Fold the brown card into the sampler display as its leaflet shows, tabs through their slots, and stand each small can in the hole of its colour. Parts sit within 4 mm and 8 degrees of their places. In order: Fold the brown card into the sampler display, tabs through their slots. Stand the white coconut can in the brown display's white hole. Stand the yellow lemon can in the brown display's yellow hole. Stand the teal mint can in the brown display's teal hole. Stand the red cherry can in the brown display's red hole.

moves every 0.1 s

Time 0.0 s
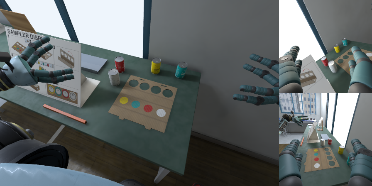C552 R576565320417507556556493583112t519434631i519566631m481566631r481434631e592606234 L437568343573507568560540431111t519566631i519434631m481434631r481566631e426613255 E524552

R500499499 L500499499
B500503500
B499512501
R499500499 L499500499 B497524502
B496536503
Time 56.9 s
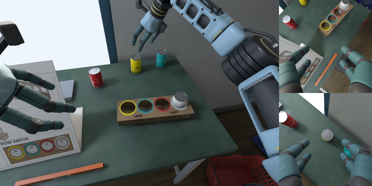C548 R506570391467590527561499579070t518457631i519543631m481544631r481457631e568545315 L459552295534587536573500432069t519542631i519456631m481456631r481543631e380537241 E488548

B538519500
B527514500
B513507500
hold
hold
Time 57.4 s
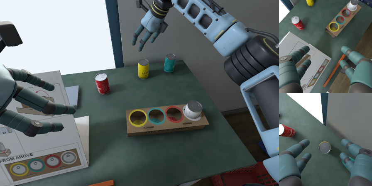C548 R507569390467590527561498579070t518457631i519543631m481544631r481457631e569545317 L460552294534586537573500432069t519542631i519456631m481456631r481543631e379537243 E488548

hold
hold
hold
hold
hold
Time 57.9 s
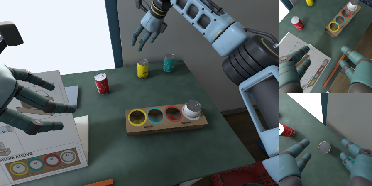C548 R506570391467590527561499579070t518457631i519543631m481544631r481457631e568545317 L459552294534587536573500432069t519542631i519456631m481456631r481543631e379537243 E488548

hold
hold
hold
hold
hold
hold
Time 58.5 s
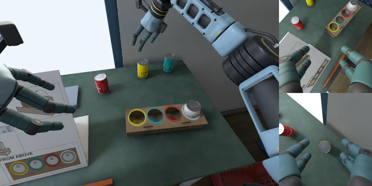C548 R506570391467590527561499579070t518457631i519543631m481544631r481457631e567545317 L459552294534587537573500432069t519542631i519456631m481456631r481543631e379537243 E488548

R501507498
R502517498
R503529498499500500500
R503537498
R503539498
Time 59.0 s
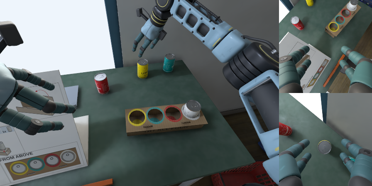C548 R507578391467591527561499579070t518457631i519543631m481544631r481457631e569548317 L459552294534587537573500432069t519542631i519456631m481456631r481543631e379537243 E488548

R502536498
R502525498
hold
hold
hold
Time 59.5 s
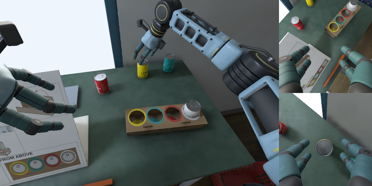C548 R507586391467591526561499579070t518457631i519543631m481544631r481457631e571553317 L459552294534587537573500432069t519542631i519456631m481456631r481543631e379537243 E488548

hold
hold
hold
R502499498
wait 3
R501500499
hold
hold
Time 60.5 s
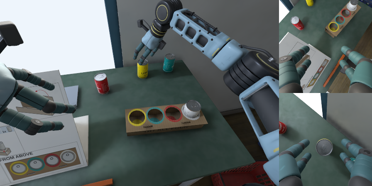C548 R508586390467591526561499579070t518457631i519543631m481544631r481457631e572554317 L459552294534587537573500432069t519542631i519456631m481456631r481543631e379537243 E488548

R500507499t500504500i500495500m500495500r500505500
R500514498
R500521498t500504500i500495500m500495500
R500524498t500504500i500495500m500495500r500505500
R500523498t500504500i500496500m500496500r500504500
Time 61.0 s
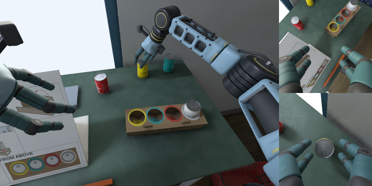C548 R507592390467591526561499579060t518462631i519538631m481538631r481462631e572556316 L459552294534587537573500432069t519542631i519456631m481456631r481543631e379537243 E488548

R500520498t500505499i500492499m500492499r500508499
R500512498t500502500i500498500m500498500r500502500
Rt500508498i500488498m500488498r500512498
Rt501500500i500502500m500501500r500498500
Rt500499500r500498500
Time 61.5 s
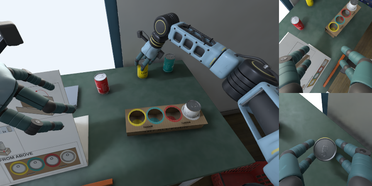C548 R507597390467591526561499579046t519468630i519530630m481530630r481469631e573559316 L459552294534587537573500432069t519542631i519456631m481456631r481543631e379537243 E488548

hold
hold
Rt500505500i500495500m500495500r500505500
Rt500505500i500495500m500495500r500505500
Rt500505500
Rt500505500i500495500m500496500r500505500
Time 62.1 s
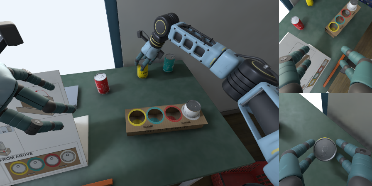C548 R507597390467591526561499579044t518470631i519530631m481530631r481470631e573559316 L459552294534587537573500432069t519542631i519456631m481456631r481543631e379537243 E488548

Rt500505500i500495500m500496500r500505500
Rt500505500m500496500
Rt500501500i500499500m500499500r500501500
Rt500508498i500487497m500488497r500513497
Rt500516495i500475492m500475492r500525492
Rt500522492i500467487m500467487r500533487
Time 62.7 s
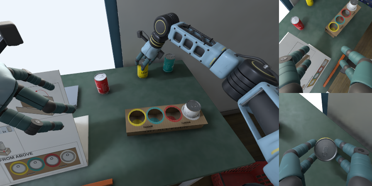C548 R507597390467591526561499579037t519474631i519527631m481526630r481474631e573559316 L459552294534587537573500432069t519542631i519456631m481456631r481543631e379537243 E488548

R500498499r500531487
R500490499m500470488
R500479499e497487502
R501465497500498501500
R501457493500495501500t500514496i500477492m500478492r500522492
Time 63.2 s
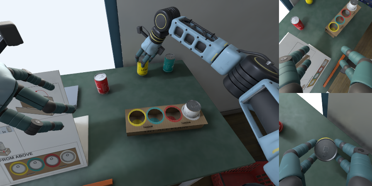C548 R507590390466591526560500580036t519475630i519526631m481526630r481475631e573556316 L459552294534587536573500432069t519542631i519456631m481456631r481543631e379537243 E488548

R500454480500488501500i500476492m500477492
R499458464500483501500t500516495i500473490m500474490r500525490
R498464449500480501500t499518494i500470488m500471488r500529488
R498470438500480502500t499519493i500468487m500469487r500530487
R497476432500481502500
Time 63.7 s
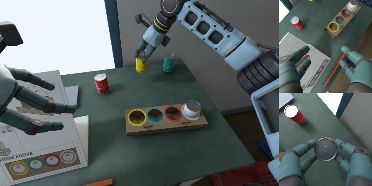C548 R506576375460590519542500591036t519475630i519526631m481526630r481475631e579552315 L459552294534587536573500432069t519542631i519456631m481456631r481543631e379537243 E488548

R497480429500483502500e530502489
R496485428499483501500e527501489
R496488426499484501500e525500489
R496492426499483501500e523501489
R496495425499483501500
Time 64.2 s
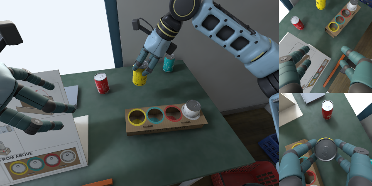C548 R504570347455589510521499598036t519475630i519526631m481526630r481475631e591553310 L459552294534587536573500432069t519542631i519456631m481456631r481543631e379537243 E488548

R496500426499482501500
R496505427499480501500
R497511435499478502500
R498518447499478502500
R498525464499482501500
